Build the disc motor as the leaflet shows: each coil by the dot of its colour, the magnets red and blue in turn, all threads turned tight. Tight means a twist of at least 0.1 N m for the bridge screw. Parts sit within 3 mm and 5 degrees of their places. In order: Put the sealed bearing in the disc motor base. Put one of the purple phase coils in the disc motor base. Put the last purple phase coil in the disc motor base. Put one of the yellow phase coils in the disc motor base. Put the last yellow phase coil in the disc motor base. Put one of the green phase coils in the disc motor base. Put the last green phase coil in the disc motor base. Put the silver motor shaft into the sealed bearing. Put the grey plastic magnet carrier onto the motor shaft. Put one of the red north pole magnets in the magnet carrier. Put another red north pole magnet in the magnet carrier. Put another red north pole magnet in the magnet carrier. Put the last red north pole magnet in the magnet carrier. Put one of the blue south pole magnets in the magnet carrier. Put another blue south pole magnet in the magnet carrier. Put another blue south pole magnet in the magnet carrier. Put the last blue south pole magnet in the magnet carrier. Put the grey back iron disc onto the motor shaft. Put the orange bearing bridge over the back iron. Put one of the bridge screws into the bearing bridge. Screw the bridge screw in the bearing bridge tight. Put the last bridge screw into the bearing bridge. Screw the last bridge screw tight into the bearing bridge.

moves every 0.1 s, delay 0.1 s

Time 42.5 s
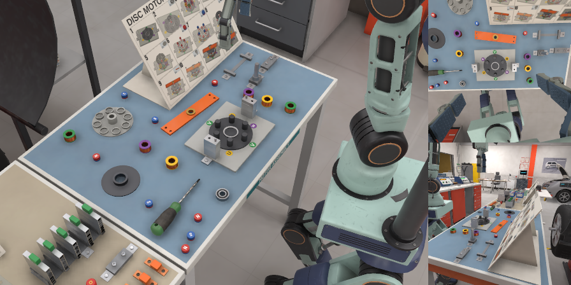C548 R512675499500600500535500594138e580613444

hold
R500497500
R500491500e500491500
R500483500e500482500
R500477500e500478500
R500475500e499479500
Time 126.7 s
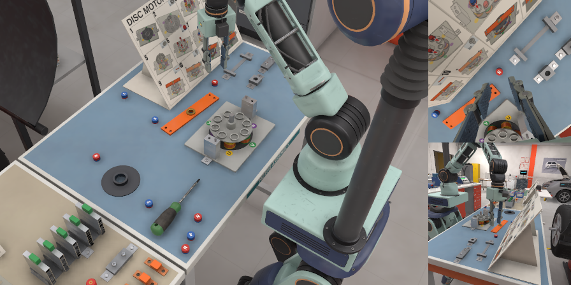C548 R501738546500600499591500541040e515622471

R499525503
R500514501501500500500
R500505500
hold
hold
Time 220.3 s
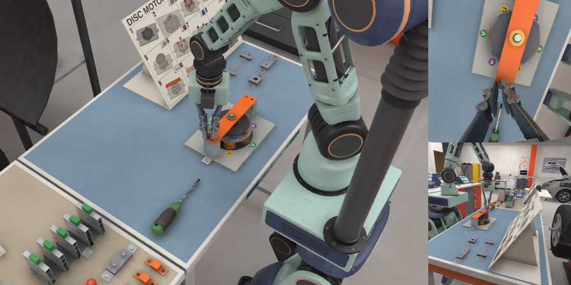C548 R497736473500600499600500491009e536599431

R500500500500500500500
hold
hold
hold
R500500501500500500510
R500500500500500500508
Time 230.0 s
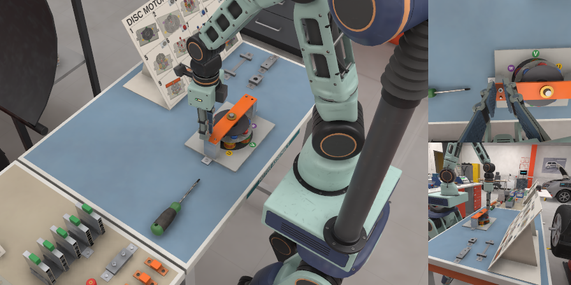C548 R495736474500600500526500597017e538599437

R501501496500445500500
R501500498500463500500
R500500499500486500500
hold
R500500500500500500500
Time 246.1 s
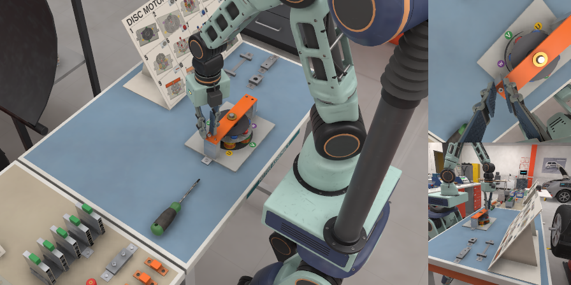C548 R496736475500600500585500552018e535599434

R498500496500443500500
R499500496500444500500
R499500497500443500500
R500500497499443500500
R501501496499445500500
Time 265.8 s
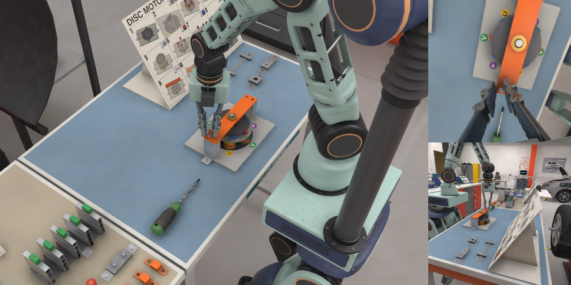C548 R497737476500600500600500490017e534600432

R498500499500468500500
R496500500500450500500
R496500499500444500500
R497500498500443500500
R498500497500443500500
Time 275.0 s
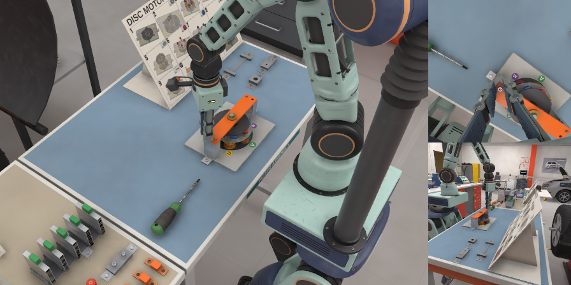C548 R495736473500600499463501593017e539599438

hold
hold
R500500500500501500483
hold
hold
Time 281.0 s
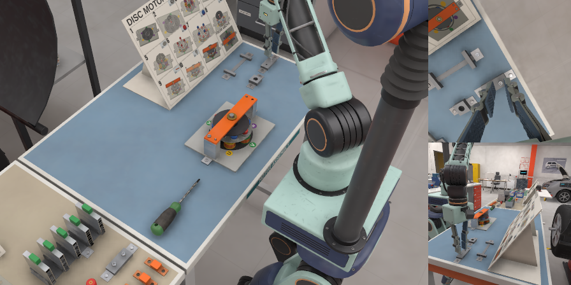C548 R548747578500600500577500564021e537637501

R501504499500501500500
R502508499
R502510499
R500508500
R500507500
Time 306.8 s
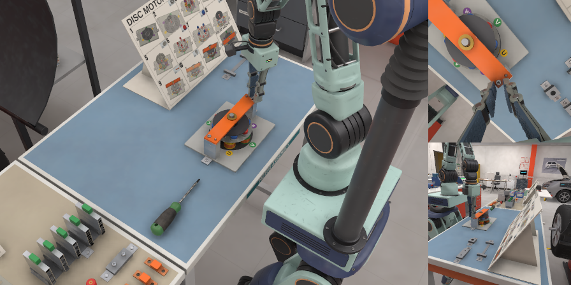C548 R530736511500600499451501587017e547600457

R500500500501500500500
hold
hold
R500500500500500500483
hold
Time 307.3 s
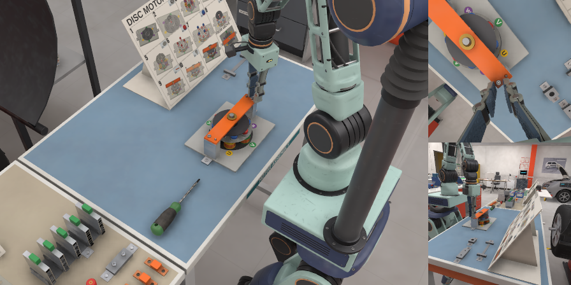C548 R530736511500600500451500587017e548600456

hold
hold
hold
hold
R500500500500502500500
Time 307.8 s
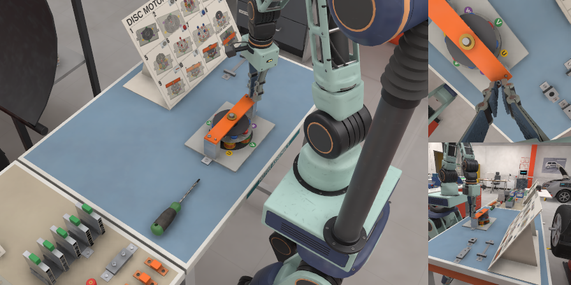C548 R530737511500600500451500587009e548600456

R501500499500520500500
R501501497500542500500
R500501496499554500500
R500501496499556500500
R499501496500557500500
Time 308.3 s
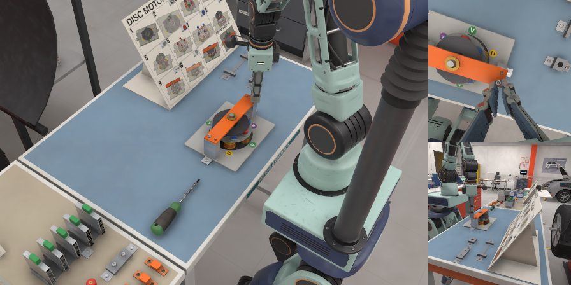C548 R530737510500600500513500599009e546600455

R498501497500557500500
R498500497499557500500
R497500498499557500500e487502494
R497500499500557500500
R496500499500556500500
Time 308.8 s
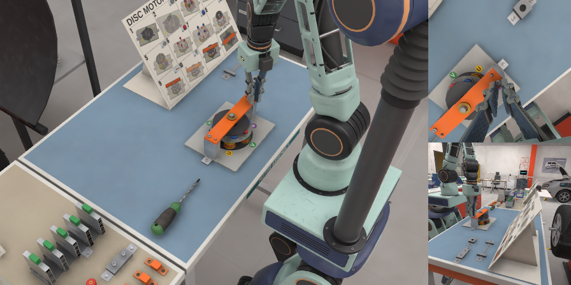C548 R529737509500600500594500535009e541601452

R498500500500537501500
R499500500500515500500
R500500500500503500500
hold
R500500500500499500510
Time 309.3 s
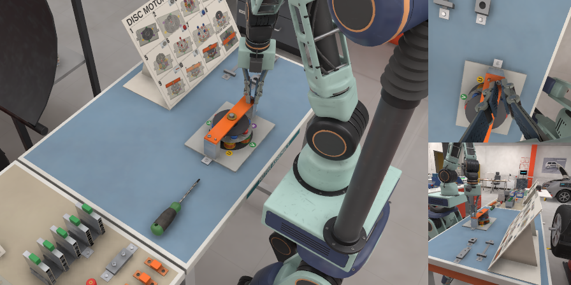C548 R528737508500600500600500490009e537601450

R500500500500499500508
hold
R500501500
R500501500500499500500
R502500500500481500500
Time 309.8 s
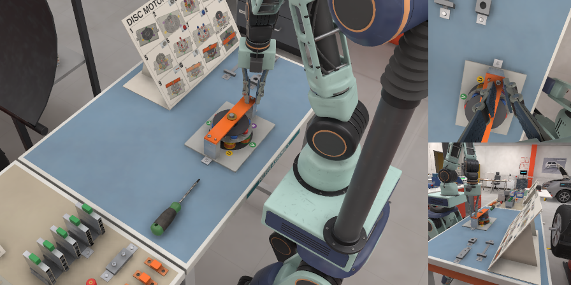C548 R528737509500600500600500491018e537601450

R503500500500458500500
R504500502500445500500
R503500502500443500500
R503500503500443500500
R503500503500443500500
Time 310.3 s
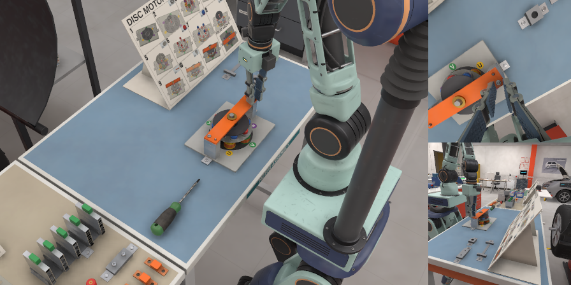C548 R529737509500600500572500569018e542600452

R502500503500443500500
R500499504500444500500
R500500504500443500500
R500501503500445500500
R499501502500463500500e501500502
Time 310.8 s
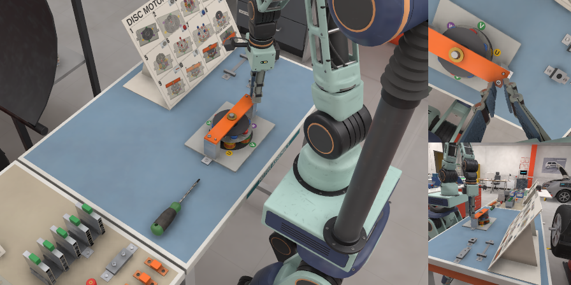C548 R530736511500600499472501596018e547600456

R499500501500485500500
hold
hold
R500500500500501500483
hold
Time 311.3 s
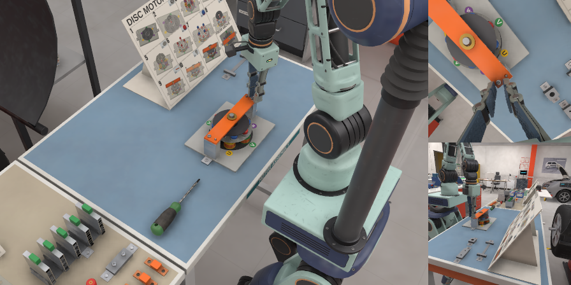C548 R530736511500600499451501587018e547600456

hold
hold
hold
hold
R500500500500501500500
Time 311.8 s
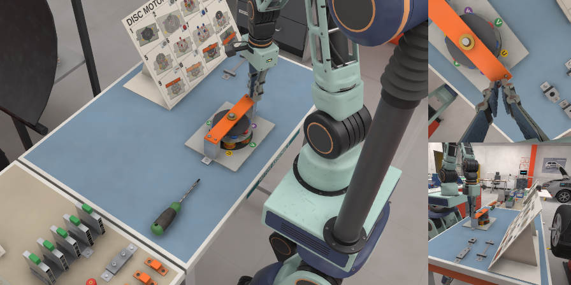C548 R530737512500600499451501587009e547601456

R501500499500519500500
R501501497500543500500
R501501496500554500500
R500501496500557500500
R499501496500557500500
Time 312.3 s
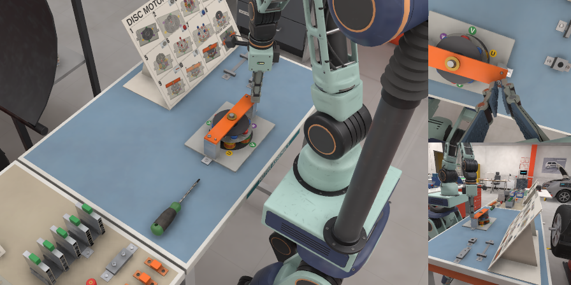C548 R530737510500600500513500599009e546600455

R498501497500557500500
R498500497499557500500
R497500498499557500500e486502494
R497500499500556500500
R497500499500555500500
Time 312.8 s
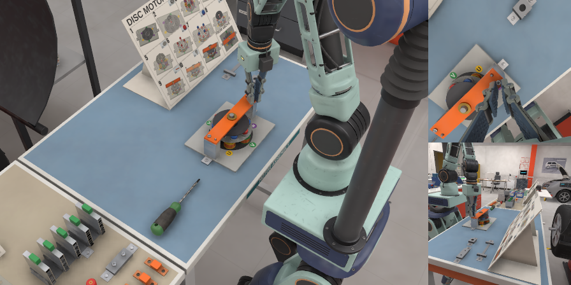C548 R529737509500600500594500535009e541601452

R498500500500538500500
R499500500500515500500
hold
hold
R501500500500499500510
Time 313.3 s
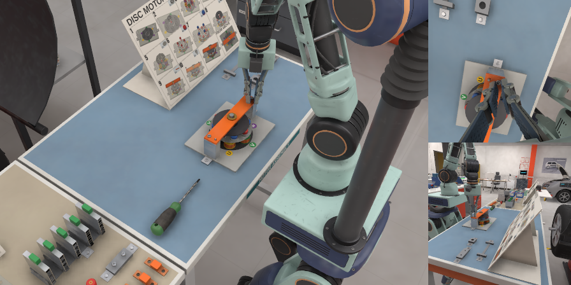C548 R528737508500600500600500490009e537602450

R501500500500500500508
R500500500500500500500
hold
R500501500500491500500
R502500500500469500500
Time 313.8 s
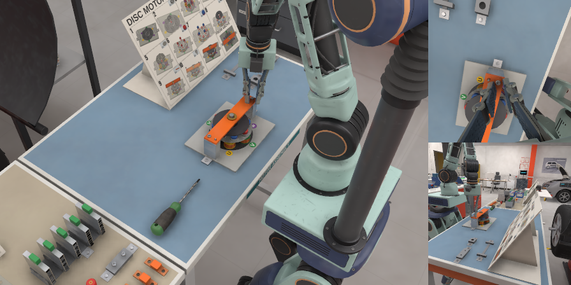C548 R528737509500600500600500492017e537602450

R504500500500450500500
R504500502500443500500
R503500503500443500500
R502500503500443500500
R502500503500444500500
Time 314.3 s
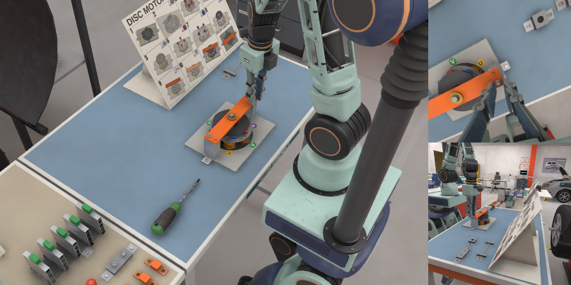C548 R530737509500600500564500577018e543601453

R501500504500443500500
R501500504500443500500
R500500503500444500500
R499501503500452500500
R499501502500474500500
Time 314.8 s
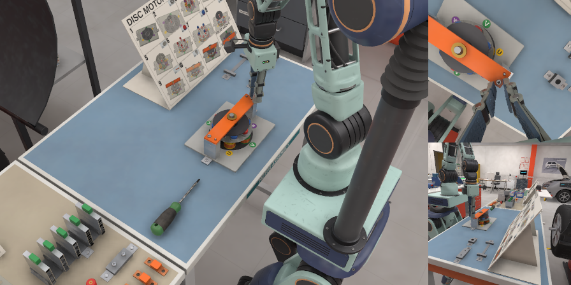C548 R530736511500600499464501593018e547600456

R500500500500492500500
hold
hold
R500501500500501500482
hold
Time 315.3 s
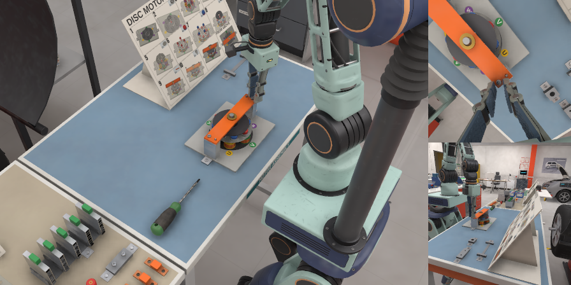C548 R530737511500600500451500587018e548600457

hold
R500500500500500500500
hold
hold
R500500499500509500500
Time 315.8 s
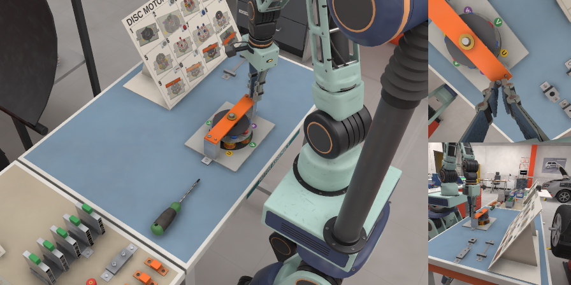C548 R530737512500600500451500587010e548600457

R500500498500531500500
R500500496500549500500e491500494
R500500496500556500500e489500493
R499500496500557500500
R498500497500557500500
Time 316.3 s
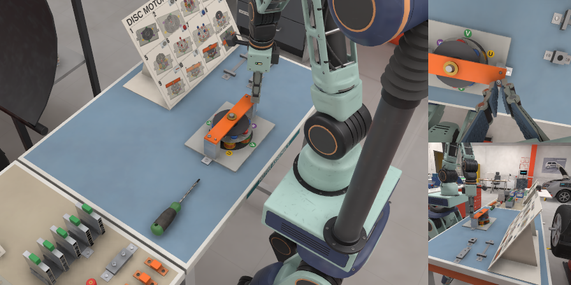C548 R530737510500600500524500597009e545600454

R497500497500557500500
R497500498500558501500
R497500499500558501500
R496500500500557500500
R497500500500548500500
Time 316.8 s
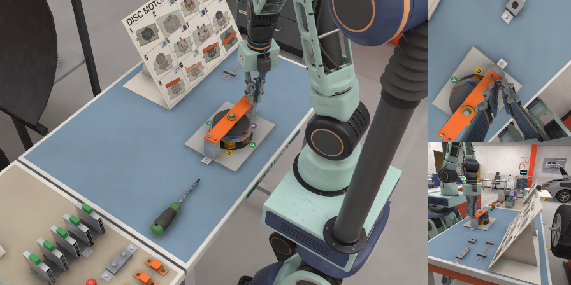C548 R529737508500600500597500524009e540601452

R499500501500526500500
R500500501500508500500
hold
hold
R501500501500500500510
R501500501500500500508
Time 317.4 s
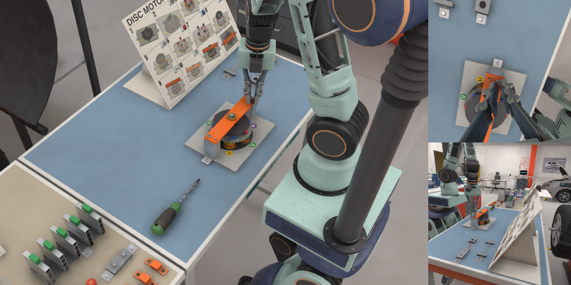C548 R528737508500600500600500491009e537601450

hold
hold
R501500501500491500500
R502500500500468500500
R503500500500450500500
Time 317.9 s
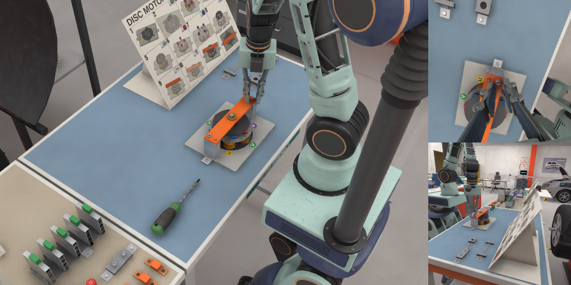C548 R528737509500600500600500495018e538601451

R504500501500443500500
R503500502500443500500
R503500503500443500500
R502500504500443500500e506500504
R501500504500442500500e505500503
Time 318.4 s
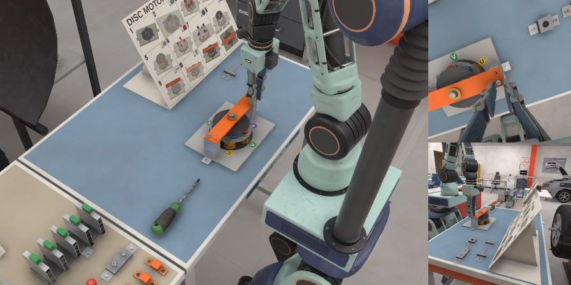C548 R530737509500600499556500583018e544600454

R500500503500443500500e506500504
R500500504500444500500
R500501503500452500500
R499501502500474500500
R499501500500493500500
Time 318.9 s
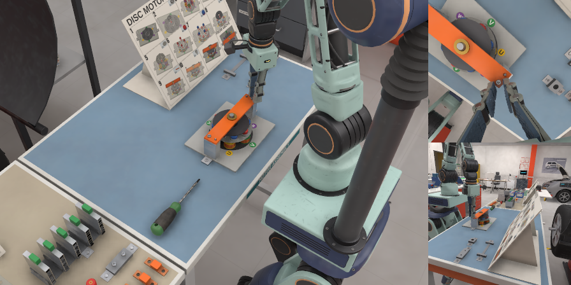C548 R530736511500600499457501590018e547601456

hold
hold
R500501499500500500482
hold
hold
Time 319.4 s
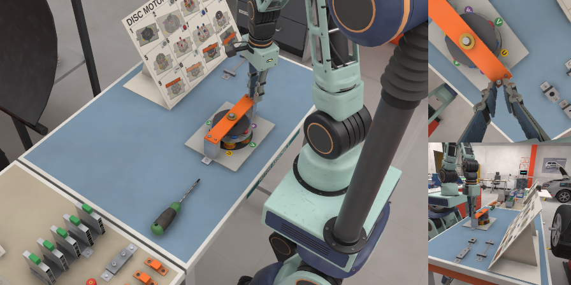C548 R530737512500600500451500587011e547601456

R500500500
hold
hold
R500500499500509500500
R500500497500532500500
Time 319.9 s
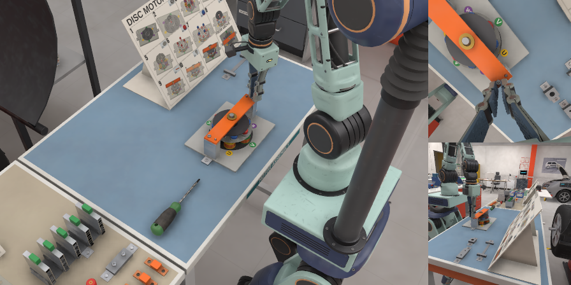C548 R530737512500600500452501588009e547601456

R500500496500550500500
R500500496500556500500
R499500496500556500500
R498500497500557500500
R497500497500557501500
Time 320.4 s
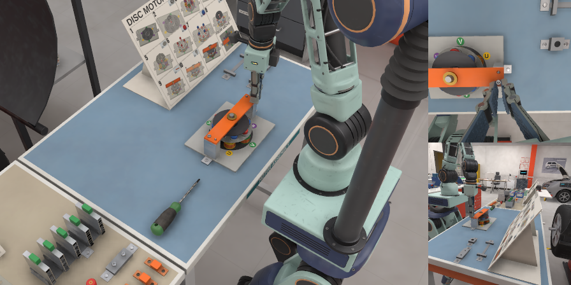C548 R530737510500600500544500590009e545600454

R497500498500557501500e488501494
R496500499500556500500
R496500500500558500500
R497500500500549500500
R499500501500526500500
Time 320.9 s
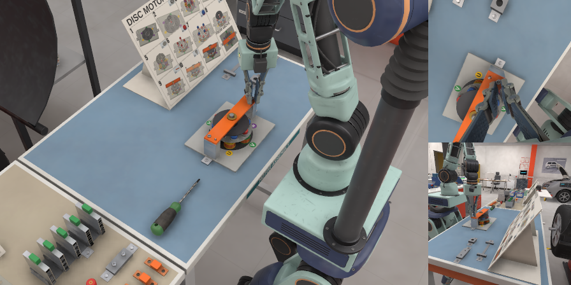C548 R528737508500600500600500504009e538601451

R500500501500507500500
hold
hold
R501500501500499500510
R501500501500499500508
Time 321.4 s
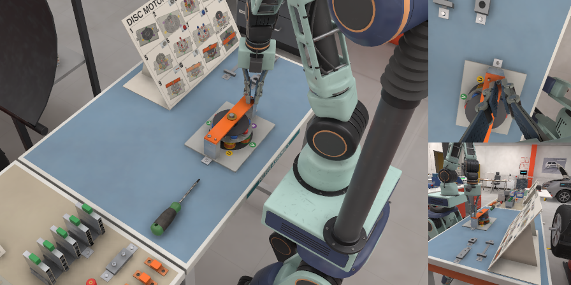C548 R528737508500600499600500490010e537602450

hold
hold
R500500500500491500500
R502500500500469500500
R504500500500450500500
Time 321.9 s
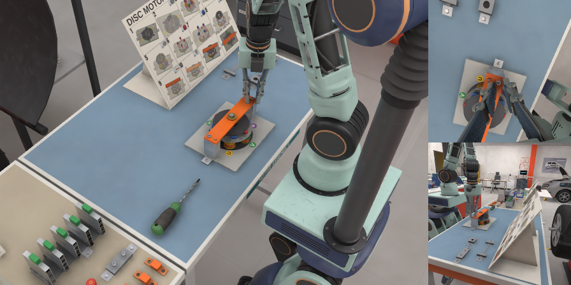C548 R528736509500600500600500502018e537601450

R504500501500444500500
R503500502500443500500
R502500503500443500500
R502500503500443500500
R501499504500443500500
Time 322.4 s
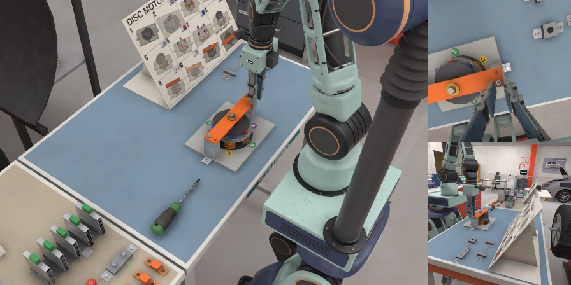C548 R530736510500600499547500588018e543600453

R501500504500443500500
R500501504500443501500
R499501503500451501500
R499500502500473500500
hold
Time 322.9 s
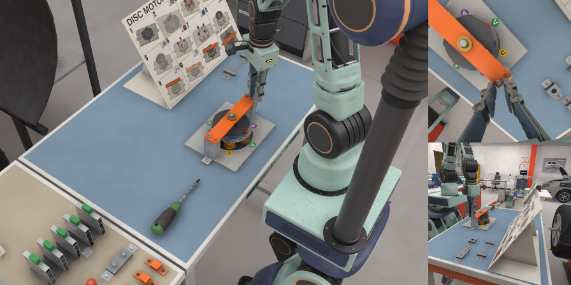C548 R530737511500600499453500588018e548600457

hold
hold
R500500500500500500482
hold
hold
hold
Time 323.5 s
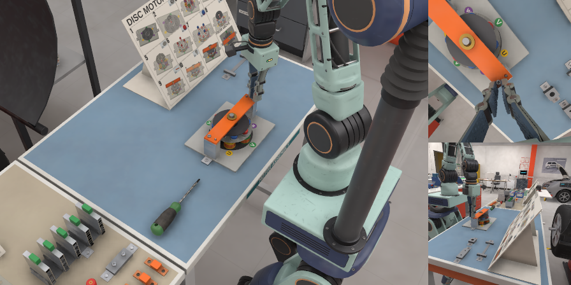C548 R530736512500600499451501587010e548600457

hold
hold
R500500499501509500500
R501501498501532500500
R501501496500550500500e491500494
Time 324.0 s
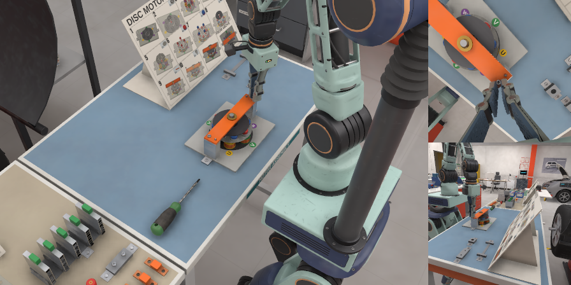C548 R530736511500600500462500592009e548600456

R500501496500556500500
R499501496499556500500
R499501496499557500500
R498501497500557500500
R497501498500558500500
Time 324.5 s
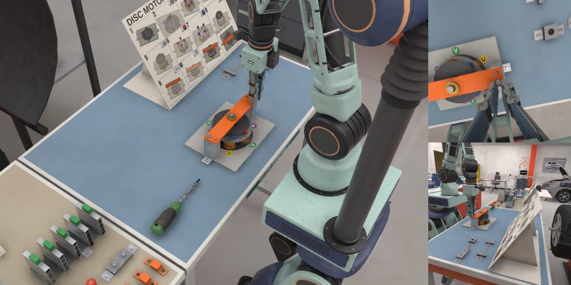C548 R530737509500600500562500578009e544600453

R497501498499557500500
R497501499499557500500
R497501500500547500500e486503495
R499501500500526500500
hold
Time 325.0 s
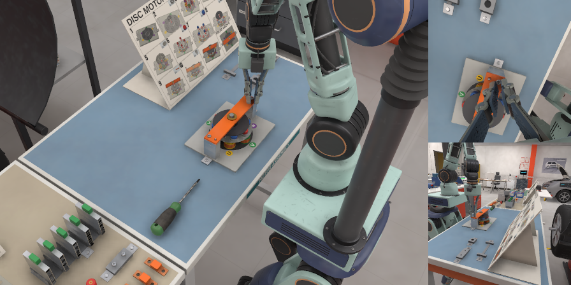C548 R528737508500600500600500493009e537601450

hold
R501501500500500500510
R501501500500500500508
R500501500500499500500
hold
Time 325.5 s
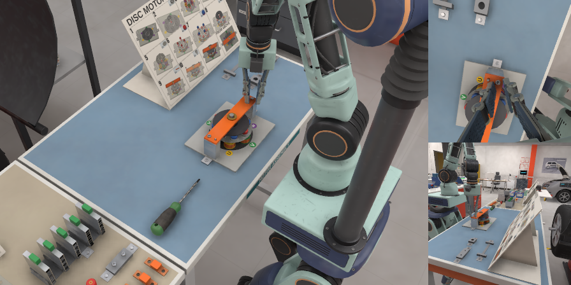C548 R528736508500600500599500490017e537602450

R500501500500498500500
R501500500500480500500
R503500501500457500500
R504500502500445500500
R504500502500443500500
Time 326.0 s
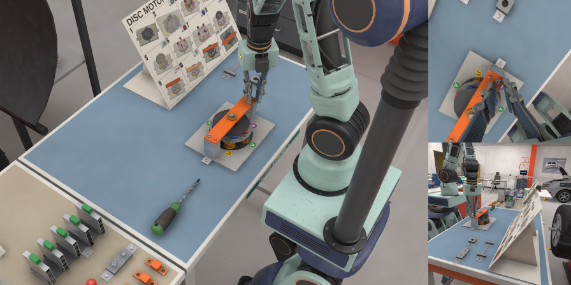C548 R529737509500600500595500532017e539601451

R503500502500443500500
R502500503500443500500
R501500504500443500500
R501500504500443500500
R501500504500443500500
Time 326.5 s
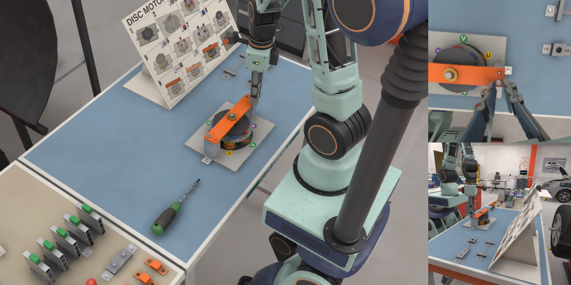C548 R530737510500600500515500599017e545600454

R500500504500445500500
R499500502500463500500
hold
hold
R500501500500500500500
